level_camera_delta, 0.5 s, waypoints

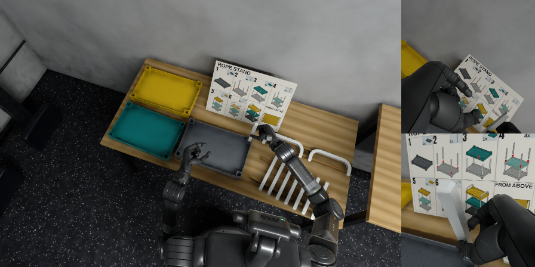R 259 1296 586, -67 70 25, 33 -2 94, 5, tips 16 32 124, 17 58 126, 7 45 63, -10 43 56, -22 42 51. L 19 1119 430, 86 22 46, 44 13 -89, 13, tips 15 -27 124, 15 -66 126, 6 -44 75, -10 -40 66, -22 -39 60. Base. Camera 1437, 0 91 41, 100 0 0

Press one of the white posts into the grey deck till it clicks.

R504534490495500498495t505539480i508461476m500500500r500500500l501500501 L499499498500500500501t500500500i499500499m500500500r500500500l500500501
